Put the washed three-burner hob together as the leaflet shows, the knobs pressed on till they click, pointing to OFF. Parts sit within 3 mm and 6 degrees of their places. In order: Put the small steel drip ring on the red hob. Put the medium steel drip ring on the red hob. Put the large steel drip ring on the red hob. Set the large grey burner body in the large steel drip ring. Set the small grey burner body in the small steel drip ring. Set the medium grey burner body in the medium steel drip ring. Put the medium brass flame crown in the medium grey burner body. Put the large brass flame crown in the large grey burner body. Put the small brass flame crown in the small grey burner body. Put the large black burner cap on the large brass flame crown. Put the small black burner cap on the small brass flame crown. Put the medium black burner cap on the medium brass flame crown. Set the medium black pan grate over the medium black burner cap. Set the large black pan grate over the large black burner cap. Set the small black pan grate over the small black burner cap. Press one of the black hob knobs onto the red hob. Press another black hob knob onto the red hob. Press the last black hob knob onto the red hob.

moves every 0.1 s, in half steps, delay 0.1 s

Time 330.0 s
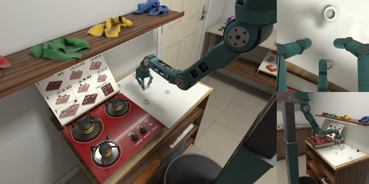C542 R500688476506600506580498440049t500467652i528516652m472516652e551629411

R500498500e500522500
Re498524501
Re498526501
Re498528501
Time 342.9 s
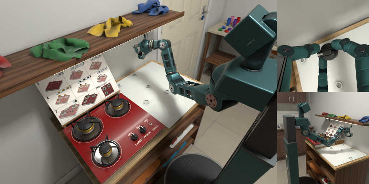C542 R492647517454568557582558497028t500485648i524514652m479512652e551666443

Re506488485
R500502500e507486484
Re507486484
Re507484484
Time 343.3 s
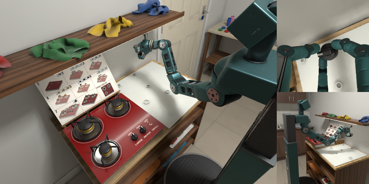C542 R492647517454568557582558497028t500485648i524514652m479512652e552663440

Re507484484
Re507482484
Re507482484
Re507480484
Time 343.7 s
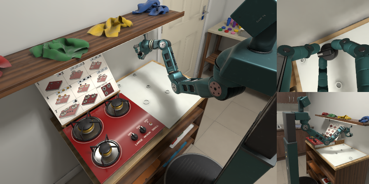C542 R492647518454568557582558497028t500485648i524514652m479512652e553659437

Re507480484
Re507478484
Re507478484
Re507476484
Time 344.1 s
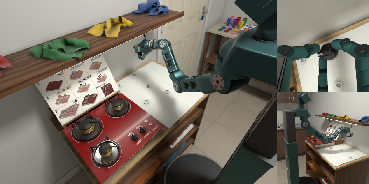C542 R492647517454568557582558497028t500485648i524514652m479512652e555655434

Re507476484
Re507474484
Re507474484
Re506472485
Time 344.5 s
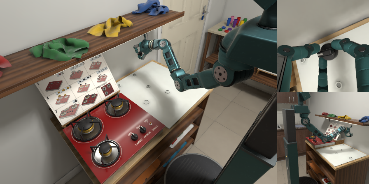C542 R492647517454568557582558497028t500485648i524514652m479512652e556649431

Re506472485
Re507472486
Re505472488
Re505472488
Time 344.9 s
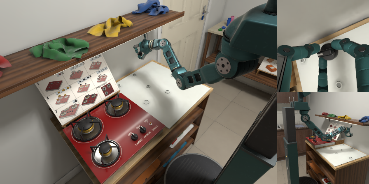C542 R492647517454568557582557497028t500485648i524514652m479512652e557643428

Re505470488
Re505468488
Re505468488
Re505466491
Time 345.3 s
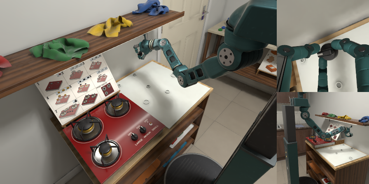C542 R492647517454568557582558497028t500485648i524514652m479512652e558637426

Re505466491
Re504466492
Re504466492
R500498500e502468493
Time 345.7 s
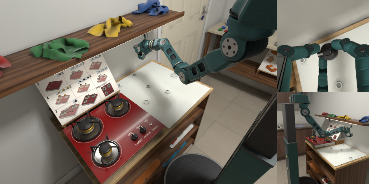C542 R492647517454568557582557497028t500485648i524514652m479512652e559630424

Re502474496
Re502478496
Re502480496
R500498500e500482497
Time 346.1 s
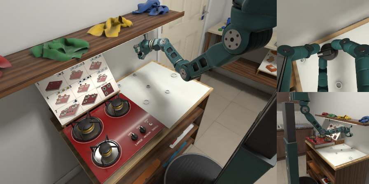C542 R492647517454568557582558497028t500485648i524514652m479512652e559625424

Re500486497
Re500488497
hold
Re502492499
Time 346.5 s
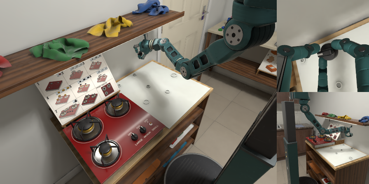C542 R492647517454568557582558497028t500485648i524514652m479512652e559622424

hold
hold
hold
hold
R503488495498502501500
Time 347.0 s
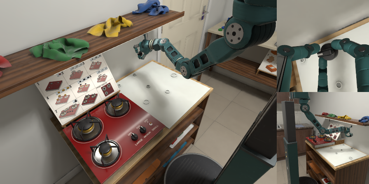C542 R492647517454568557582558497028t500485648i524514652m479512652e559621424

R507484486497504503500
R514504470492508506500
R517532455488510510500
R524560441483514511500
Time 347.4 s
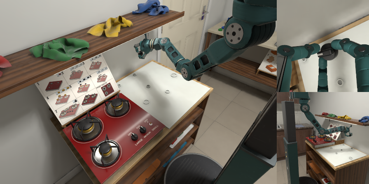C542 R495648512454569556579561490028t500485648i524514652m479512652e562626418

R529572435483516511500
R534580428482518513500
R537576425482518513500
R540572423483518511500
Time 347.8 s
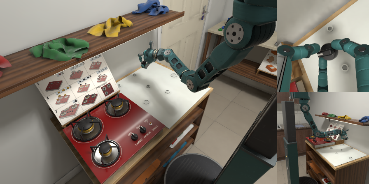C542 R501664497454572552571565473028t500485648i524514652m479512652e568634402

R541568421483518511500
R544566419483518511500
R546562418483518511500
R546562418483518511500
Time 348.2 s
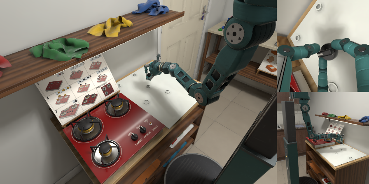C542 R509676483455574550563566459028t500485648i524514652m479512652e575639385

R544564425485516510500
R534562443489512506500
R523558465493508504500
R511546485496504501500
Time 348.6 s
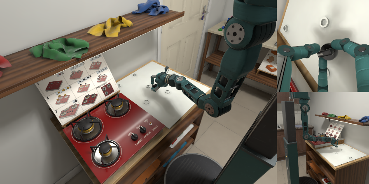C542 R517688469455576547554565446028t500485648i524514652m479512652e581640374

R503532497
R498514501
hold
hold
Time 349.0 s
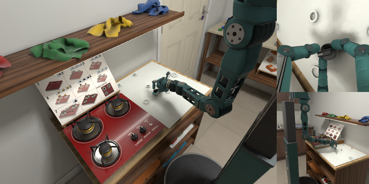C542 R518694468455576547553565445028t500485648i524514652m479512652e580640375

hold
hold
R498500501501504502500
R500502500503512503500
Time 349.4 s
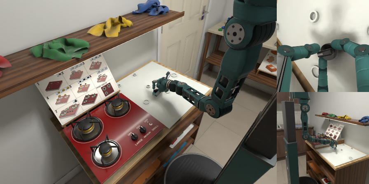C542 R518694468456576547552565445028t500485648i524514652m479512652e580640375

R503508497503516503500
R503508497501512502500
R502508499
R500508500
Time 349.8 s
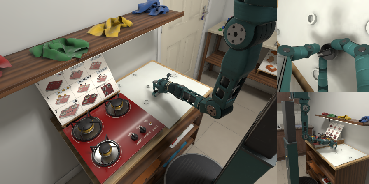C542 R519695468458575552547566441028t500485648i524514652m479512652e581640374

R500510500
R500510500
R500512500
R500512500
